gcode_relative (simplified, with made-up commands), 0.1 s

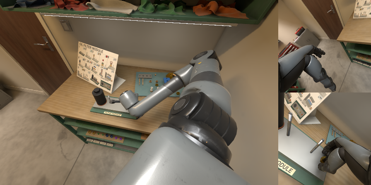R 412 -326 50, 1 0 -100, 54 -84 0, 36, tips 18 21 124, 26 74 125, 6 73 124, -13 40 64. L 541 272 254, 0 0 -100, -100 0 0, 96, tips 17 13 122, 29 -106 123, 6 -107 125, -18 -107 121. Base. Head -48 48. Camera 102 -58 623, 45 -50 -74, -74 -67 0

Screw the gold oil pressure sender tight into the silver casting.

T1 G91 G1 X0.3 Y-0.3 Z0.0 A-0.2 B0.1 C11.3 S39.1
